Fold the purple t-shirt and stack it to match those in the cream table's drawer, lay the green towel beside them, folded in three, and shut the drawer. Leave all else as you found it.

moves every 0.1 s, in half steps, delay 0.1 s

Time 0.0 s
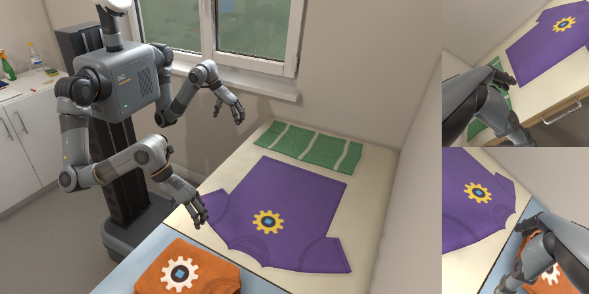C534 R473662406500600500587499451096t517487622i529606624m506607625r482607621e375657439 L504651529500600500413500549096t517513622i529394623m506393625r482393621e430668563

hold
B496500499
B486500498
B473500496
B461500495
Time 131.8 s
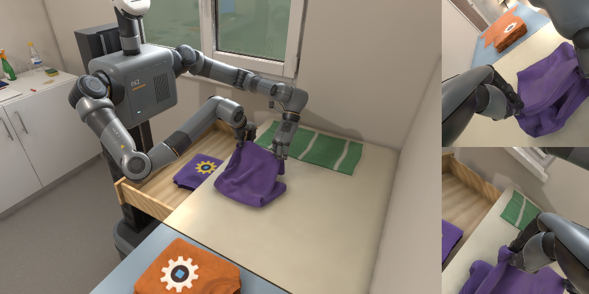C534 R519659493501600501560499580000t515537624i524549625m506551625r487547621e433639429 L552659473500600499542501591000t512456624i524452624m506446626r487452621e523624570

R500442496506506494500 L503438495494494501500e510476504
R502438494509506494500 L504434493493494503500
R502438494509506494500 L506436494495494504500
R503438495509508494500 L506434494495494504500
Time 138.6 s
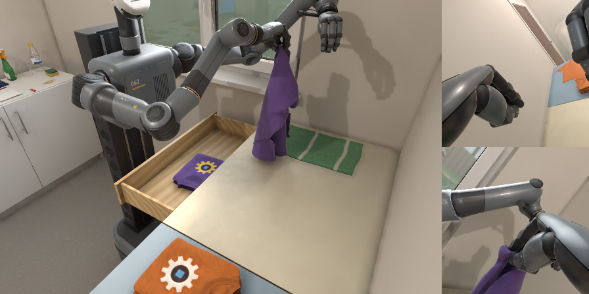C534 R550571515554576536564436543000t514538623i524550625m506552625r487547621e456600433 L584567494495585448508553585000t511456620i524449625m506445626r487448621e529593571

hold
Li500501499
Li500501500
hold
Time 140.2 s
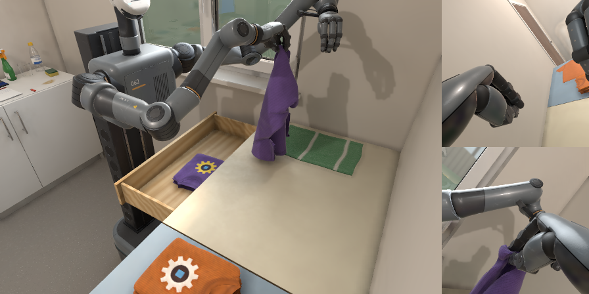C534 R550571515554576536564436543000t514538623i524550625m506552625r487547621e456600433 L584567494495585448508553585000t511456620i524451624m506445626r487448621e529593571

hold
hold
hold
hold
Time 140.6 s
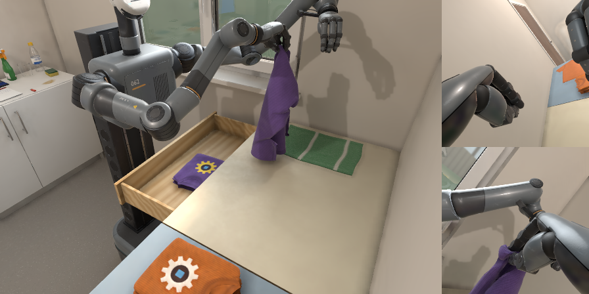C534 R550571515554576536564436543000t514538623i524550625m506552625r487547621e456600433 L584567494495585448508553585000t511456620i524451624m506445626r487448621e529593571

Lm500502499
hold
hold
hold
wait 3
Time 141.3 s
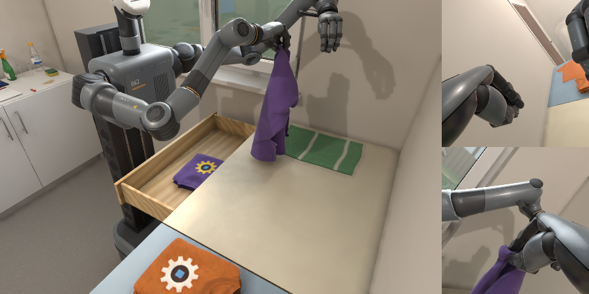C534 R550571515554576536564436543000t514538623i524550625m506552625r487547621e456600433 L584567494495585448508553585000t511456620i524451624m506445626r487448621e529593571

hold
hold
hold
hold
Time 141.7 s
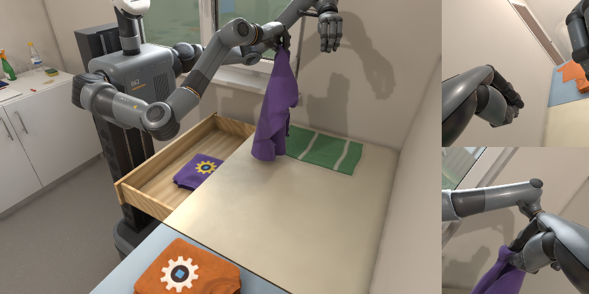C534 R550571515554576536564436543000t514538623i524550625m506552625r487547621e456600433 L584567494495585448508553585000t511456620i524451624m506445626r487448621e529593571

hold
hold
hold
hold
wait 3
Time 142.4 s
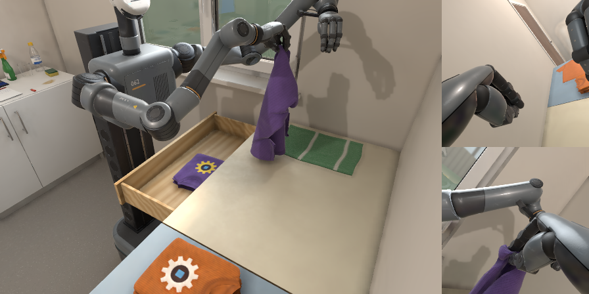C534 R550571515554576536564436543000t514538623i524550625m506552625r487547621e456600433 L584567494495585448508553585000t511456620i524451624m506445626r487448621e529593571

hold
hold
hold
hold
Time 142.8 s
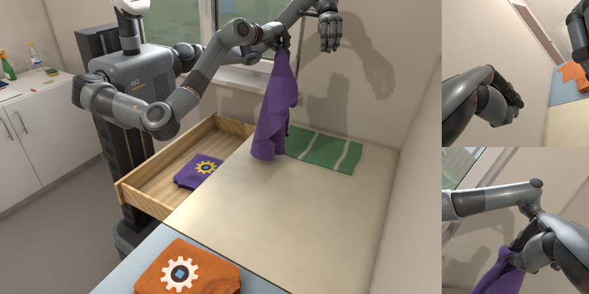C534 R550571515554576536564436543000t514538623i524550625m506552625r487547621e456600433 L584567494495585448508553585000t511456620i524451624m506445626r487448621e529593571

hold
hold
hold
hold
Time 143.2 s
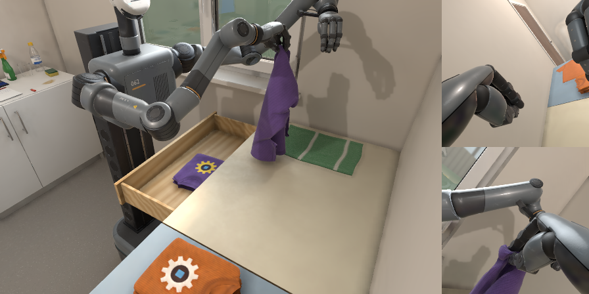C534 R550571515554576536564436543000t514538623i524550625m506552625r487547621e456600433 L584567494495585448508553585000t511456620i524451624m506445626r487448621e529593571

hold
R494500494 L500506500i500501500
R489500488 L502514501500502500500t497508502i501492502m500493501r499492501
R484500480501502498500 L503520502t497526503i502476503m500478502r498480502
R482502477 L505524503497502501500t495539502i503466502m500468501r497463500
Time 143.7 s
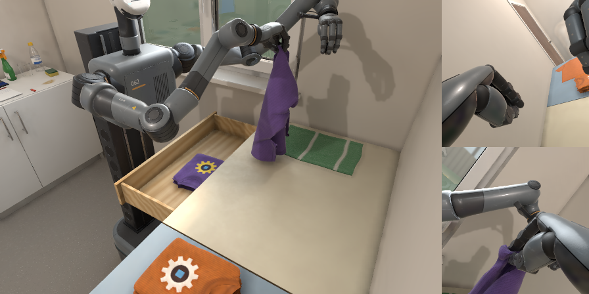C534 R549571513554576536563435542000t514538623i524550625m506552625r487547621e455601432 L585569494495585448509553585000t509459621i524447625m506442627r487444622e529594571

R480502475 L505528503t501535500i503468499m500469498r497470499
R480500475500502500500 L505528503498502499500t505522499i502479497m500481497
R480500475501502498500 L505528503t506509499i501490498r499492499
R480502475501502498500 L505526503497502501500t505503500m500498499
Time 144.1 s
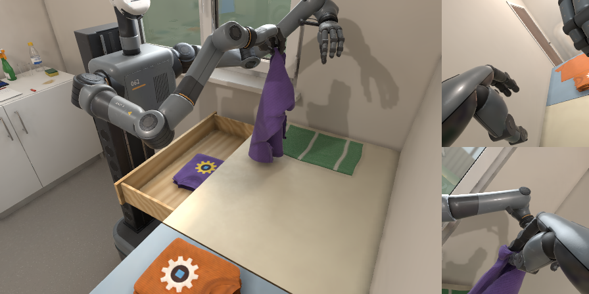C534 R545572508555576535564434541000t514538623i524550625m506552625r487547621e452604428 L586575495495584446510554584071t510497623i527412625m506408626r484411621e529597572

R478500474 L504528500
R481500474500502500500 L504528500499502502500t502500501i500499500
R480502475 L503528502499504502500t502500501e496510507
R480502475501502498500 L501526503m500501500
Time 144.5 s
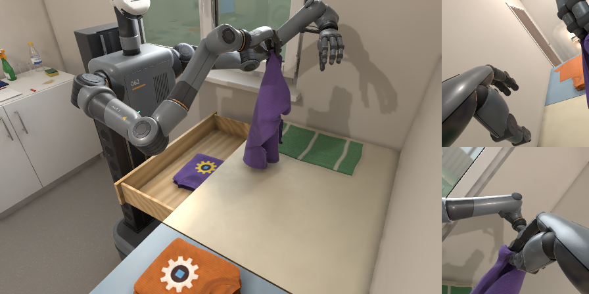C534 R541572502556575535563434540000t514538623i524550625m506552625r487547621e448606424 L587581495493583445511555583074t514499623i528409625m506407625r483408621e529601573

R480500475 L500526500498502499500
R480500475 L498526499
R480502475500500500500 L497526498497502501500t501499500
R480502475501502498500 L497526498497504501500m500500499
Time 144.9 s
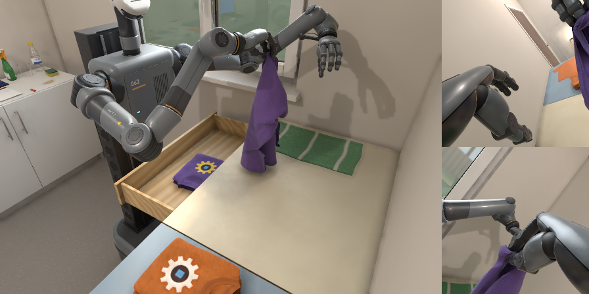C534 R537573497557574535563433539000t514538623i524550625m506552625r487547621e444609420 L587587495492583444512556582074t515499624i528409625m506408625r483408621e528604574

R480502475 L495526497497504501500
R480502475 L494526498t501500500
R480502475501502498500 L492526497499504502500
R480504475 L492526497497504501500
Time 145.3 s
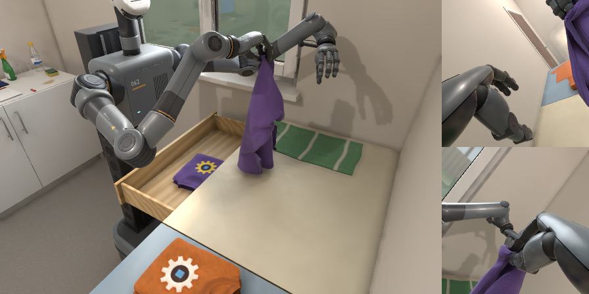C534 R532573491558573535563432538000t514538623i524550625m506552625r487547621e439611416 L586593495491582443514558580073t517498624i528409625m506408624r483408621e527608575

R480504475500502500500 L492526495
R480504475500504500500 L490526494497504501500
R482504477501504498500 L489524495
R481506474501504498500 L489526495499504502500
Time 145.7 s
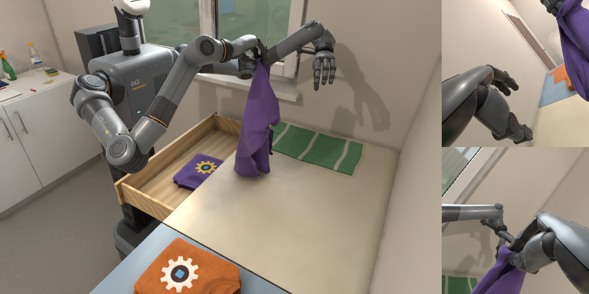C534 R528574486560573534563431535000t514538623i524550625m506552625r487547621e434614413 L584599494488580442516559579073t517498624i528409625m506408624r483408621e526612576

R480506475501504498500 L490526494
R480504475 L490526494498504499500
R482504477501502498500 L489526495497504501500
R482506477501504498500 L489526495
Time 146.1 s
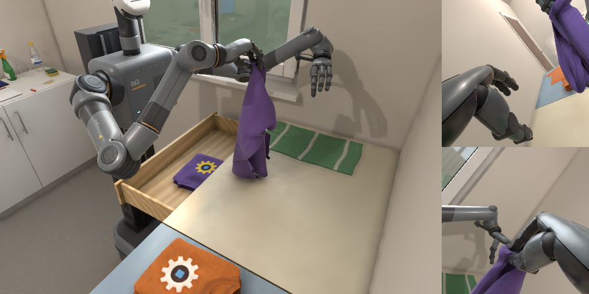C534 R524575480562571533563430533000t514538623i524550625m506552625r487547621e429617410 L582604492487580441518560578073t517498624i528409625m506408624r483408621e525615576

R482508477 L492524495497502501500e495510508
R482508477498504499500 L490526496497504501500
R483510478498504499500 L489526495497504501500
R483510478501504498500 L490526494498504499500
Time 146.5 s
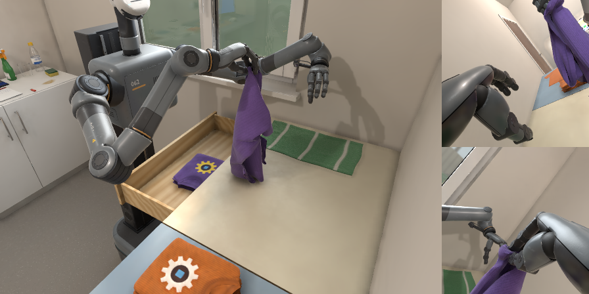C534 R521577475564571531563429532000t514538623i524550625m506552625r487547621e423620408 L580610491485579440519562576073t517498624i528409625m506408624r483408621e523618578

R483512478 L490526494
R483512478501504498500 L489526495499504502500
R484512480 L489526495497504501500
R486514481 L490524496497502501500
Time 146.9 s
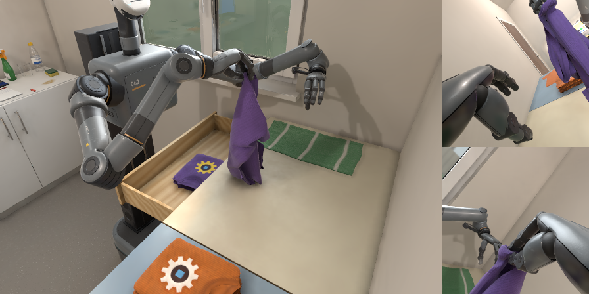C534 R517580470565569530563428529000t514538623i524550625m506552625r487547621e417623407 L577616490483578439521563575073t517498624i528409625m506408624r483408621e522622578

R489516484 L492522495497502501500
R490518489 L492520495
R494516491 L493516496500502500500
R497510493 L496510500500502500500
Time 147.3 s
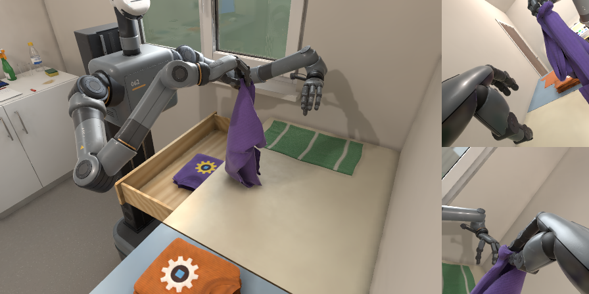C534 R515583467565569530563428529000t514538623i524550625m506552625r487547621e412626406 L576621489482577438522564574073t517498624i528409625m506408624r483408621e520625578

hold
hold
L500500500
hold
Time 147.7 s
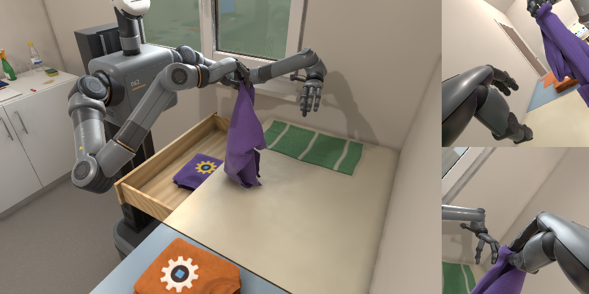C534 R515584466565569530563428529000t514538623i524550625m506552625r487547621e410627406 L575621489482577439522564573073t517498624i528409625m506408624r483408621e520626578

hold
hold
hold
hold
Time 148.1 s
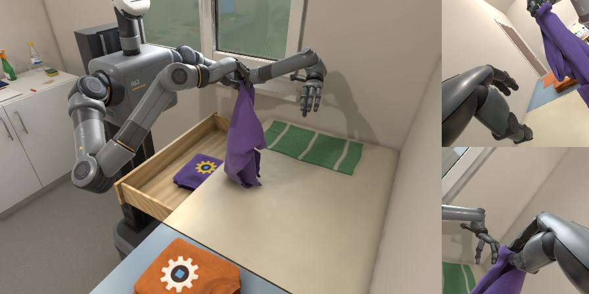C534 R515584466565570530563428529000t514538623i524550625m506552625r487547621e410627406 L575622489482577439522564574073t517498624i528409625m506408624r483408621e520626578

hold
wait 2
L495500497501498506500t500496500i500504500m500504500r500503500
L491502492503496514500t500495500i500505500m500505500r500504500
L487504487504496519500m500505500
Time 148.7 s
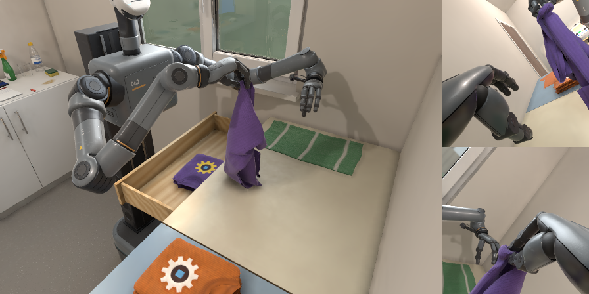C534 R515584466565570530563428529000t514538623i524550625m506552625r487547621e410627406 L575622488480577439519564574069t517496624i527411625m506410624r484410621e520626578

L482504484507494523500t500497500m500501500r500504500
L480504483508492524500t500487500i499507500m500504500
L481504485507492523500t500498500i500502500m500501500
L481506485506494525500t500490500i500507500m500504500
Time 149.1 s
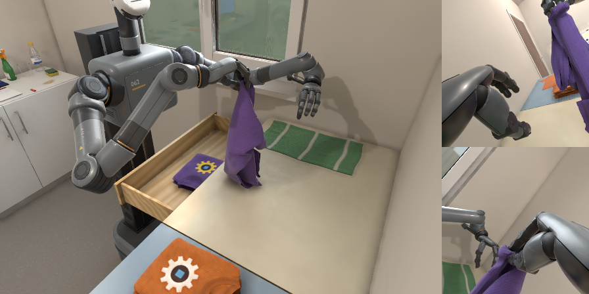C534 R515584466565570530563428529000t514538623i524550625m506552625r487547621e410627406 L571623485470575442505562578056t517488624i527417625m506414624r484414621e519627578

L481506485507494526500t500505500i500497500m500500501
L482506484507492526500
L482506484506492525500m500499500
L480504483506492525500i500499500e496500510
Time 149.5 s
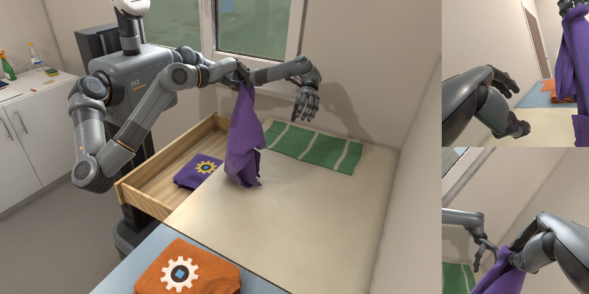C534 R515584466565570530563428529000t514538623i524550625m506552625r487547621e410627406 L566624481459571443489558581058t517490624i527416625m506415625r484414621e518628579

L479506484508492524500
L481506485508494524500
L481506485506494525500
L482506484506492525500
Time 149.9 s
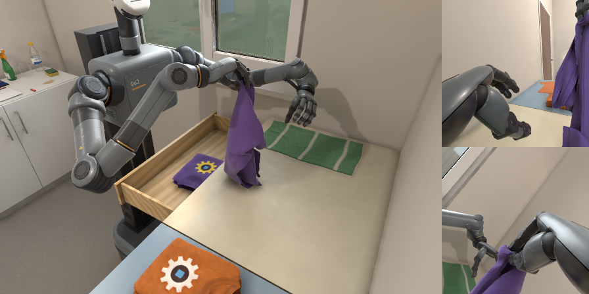C534 R515584466565570530563428529000t514538623i524550625m506552625r487547621e410626406 L562625478448565444474550583060t517491624i527415625m506415625r484414621e518628581

L482506484508492524500
L481506485507492526500
L481506485506492525500
L479508484506492525500
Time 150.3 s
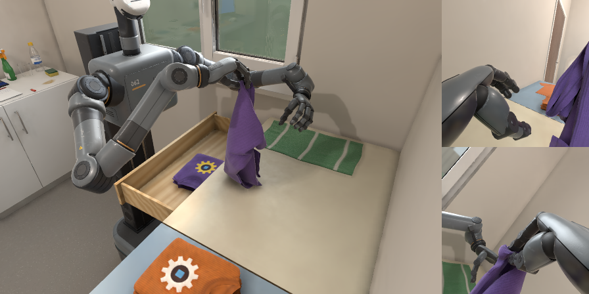C534 R515584466565570530563428529000t514538623i524550625m506552625r487547621e410626406 L557626475440557444460539583060t517491624i527415625m506415625r484414621e517629582

L479506484507494523500
L481506485508494524500
L481506485507492526500
L481506485507492526500
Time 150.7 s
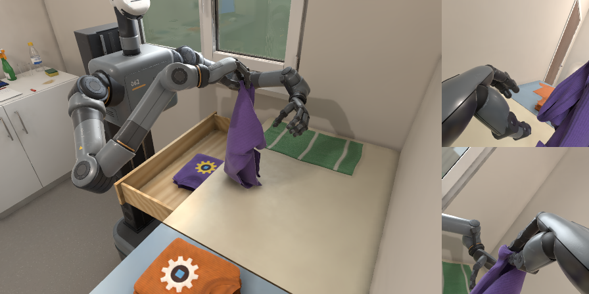C534 R515584466565570530563428529000t514538623i524550625m506552625r487547621e410626406 L553627471433548444450526582060t517491624i527415625m506415625r484414621e516629583

L479508484507492523500e499494509
L479506484507492523500e501492510
L481506485506494525500
L483506487507494523500
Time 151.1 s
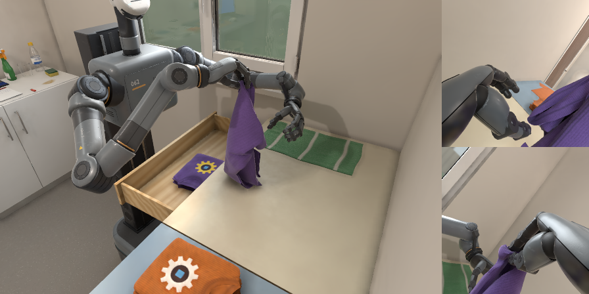C534 R515584466565570530563428529000t514538623i524550625m506552625r487547621e410626406 L548628468428538442441512580060t517491624i527415625m506415625r484414621e515629585

L484506488506494520500
L488504492503496514500
L490502494502498508500
L495500497502498504500
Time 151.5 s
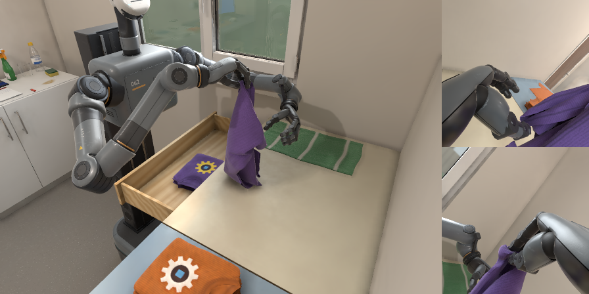C534 R515584466565570530563428529000t514538623i524550625m506552625r487547621e410627406 L545629465425530440438501578060t517491624i527415625m506415625r484414621e515628586

hold
hold
L495502497
L489506491
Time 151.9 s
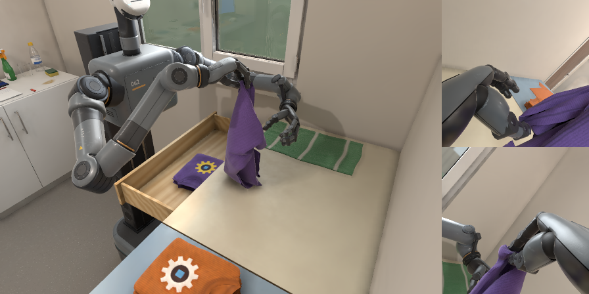C534 R515584466565570530563428529000t514538623i524550625m506552625r487547621e410627406 L545629465426530440437500578060t517491624i527415625m506415625r484414621e515628586

L481508485
L477508483
L476510482
L477510481
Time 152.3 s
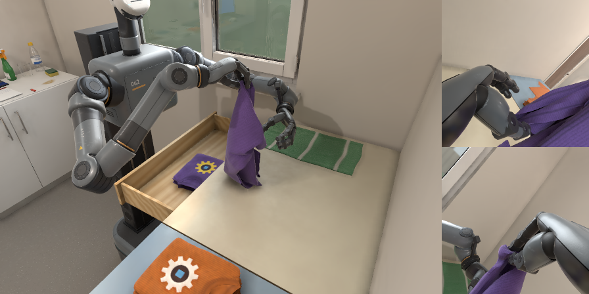C534 R515584466565570530563428529000t514538623i524550625m506552625r487547621e410627406 L541631462426530440437500578060t517491624i527415625m506415625r484414621e515629586

L477508481
L477508483
L476508482
L476510482
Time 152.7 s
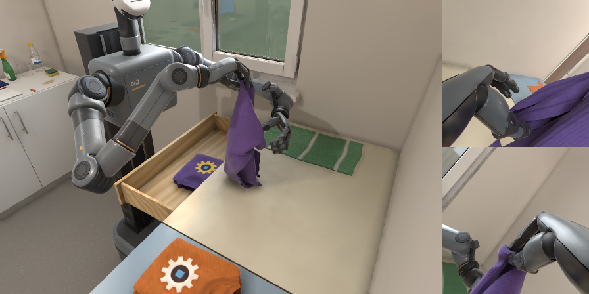C534 R515584466565570530563428529000t514538623i524550625m506552625r487547621e410627406 L536633458425530440438500578060t517491624i527415625m506415625r484414621e515630585

L479508484
L483506487e503496499
L486504489
L491504492
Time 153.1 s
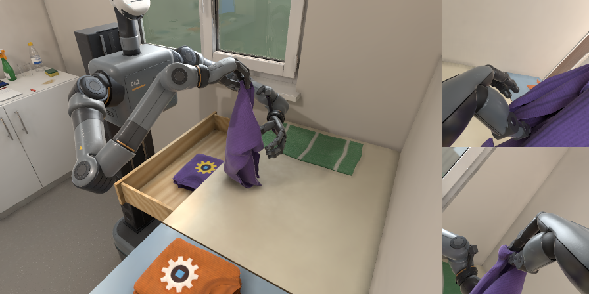C534 R515584466565570530563428529000t514538623i524550625m506552625r487547621e410627406 L531635454425530440438500578060t517491624i527415625m506415625r484414621e515630584

hold
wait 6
L498500499t500499500i500501500m500502500r500501500
L498498499t500496500i500505500m500505500r500505500
L499496497
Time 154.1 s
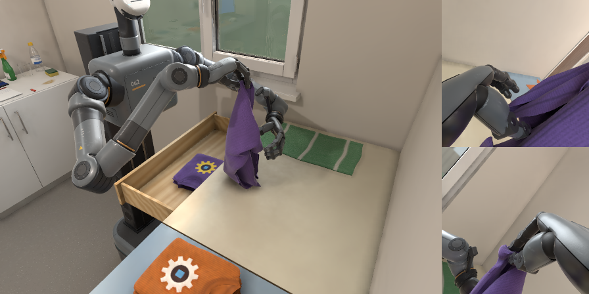C534 R515584466565570530563428529000t514538623i524550625m506552625r487547621e410627406 L531635453426530440437500578059t517491624i527416625m506416625r484415621e515630584

L499496497t500496500i500505500m500505500r500505500
L498496499t500496500i500505500m500505500r500505500
L498496499t500496500i500505500m500505500r500505500
L499496497t500496500i500505500m500505500r500506500
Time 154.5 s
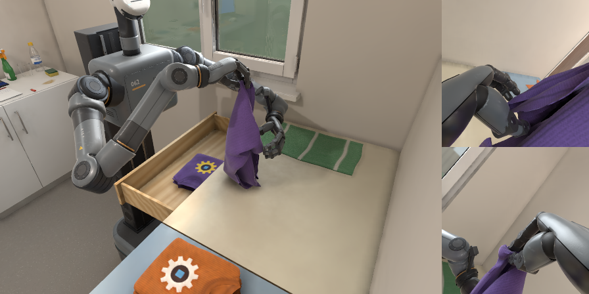C534 R515584466565570530563428529000t514538623i524550625m506552625r487547621e410627406 L530634453426530440437500578047t517486624i526422625m506422625r485421621e516630583

L499496497t500496500i499505500m500505500r501506500
L499496497t500496500i499505500m500505500r501506499
Lt500496500i499505500m500505500r501506499
L498498499t500495500i499506500m500505500r501506500
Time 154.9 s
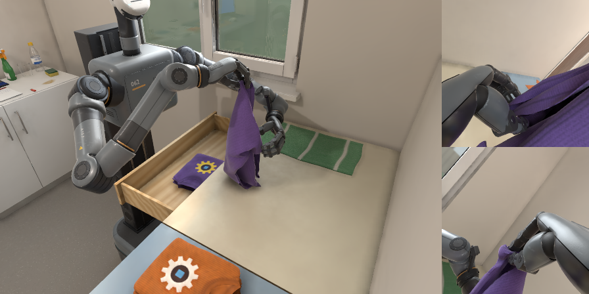C534 R515584466565570530563428529000t514538623i524550625m506552625r487547621e410627406 L530634452426530440437500578037t517482624i526428625m506428625r485429621e516630583

Lt500495500i499506500m500505500
Lt500495500i499506500m500505500r500504500
Lt500495500i499506500m500505500r500505500
Lt500494500i499506500m500505500r500505500
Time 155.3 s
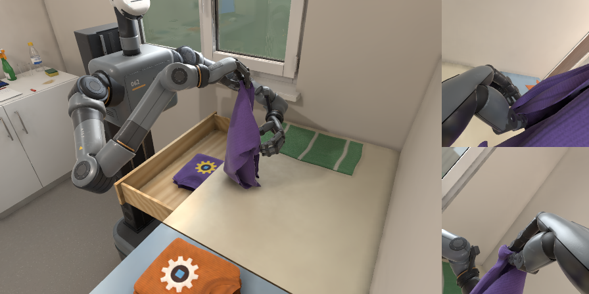C534 R515584466565570530563428529000t514538623i524550625m506552625r487547621e410627406 L530634452426530440437500578025t517476624i525436625m506435625r486434621e516630583

Lt500494500i499506500m500505500r500505500
Lt500494500i499506500m500505500r500505500
Lt500494500i499506500m500505500r500505500
Lt500494500i499507500m500505500r500505500
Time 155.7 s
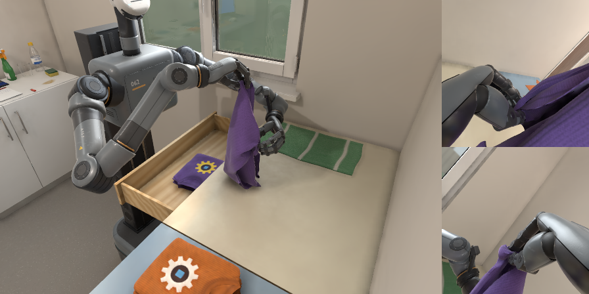C534 R515584466565570530563428529000t514538623i524550625m506552625r487547621e410627406 L530634452426530440437500578011t517469624i524443625m506441625r486441621e516630583

Lt500494500i499507500m500505500r500506500
Lt500494500i499508499m500505500r500506500
Lt500493499m500506499r501506500
Lt500492499m500506500r501506500
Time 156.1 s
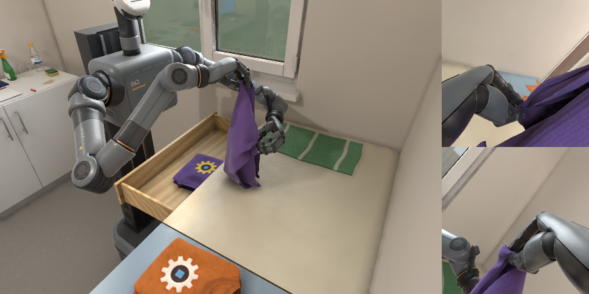C534 R515584466565570530563428529000t514538623i524550625m506552625r487547621e410627406 L530634452426530440437500578001t517465625i524449625m506446625r487448621e516630583

Lt500496499i500501500m500506500
Lt502482494i499510497m500504498
Lt504467486i498519492m500508495
Lt507457477i498526487m500511492
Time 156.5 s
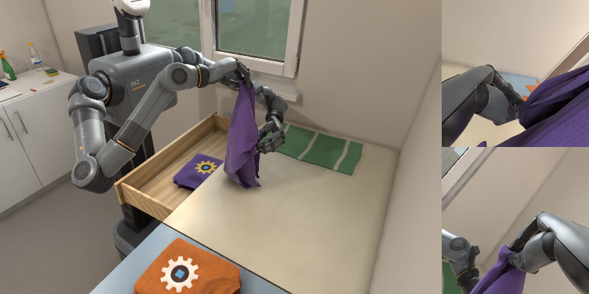C534 R515584466565570530563428529000t514538623i524550625m506552625r487547621e410627406 L530634452426530440437500578000t516463625i524448625m506450625r487452621e516630583

hold
hold
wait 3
L507496497500500496500
L516490494501500491500
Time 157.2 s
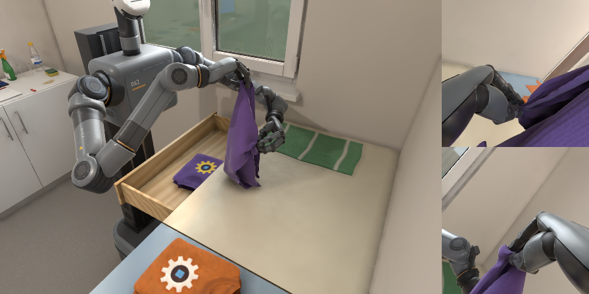C534 R515584466565570530563428529000t514538623i524550625m506552625r487547621e410627406 L530634452426530440437500578000t515461624i524448625m506450625r487453621e516630583

L524486489500502486500
L527484487500502481500
L530480486501502479500
L530480486501502479500
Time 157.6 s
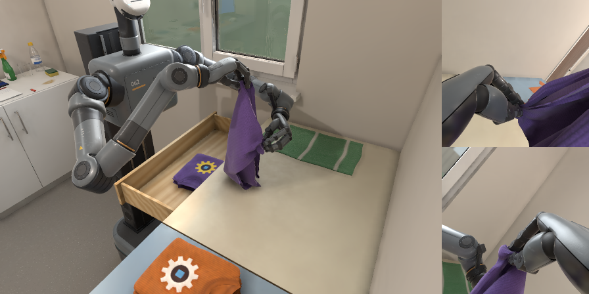C534 R515584466565570530563428529000t514538623i524550625m506552625r487547621e410627406 L536631450429539441439507579000t515461624i524448625m506450625r487453621e518628579

L529480485501502479500
L527478487501502479500
L526476486501502479500
L526476486501502479500
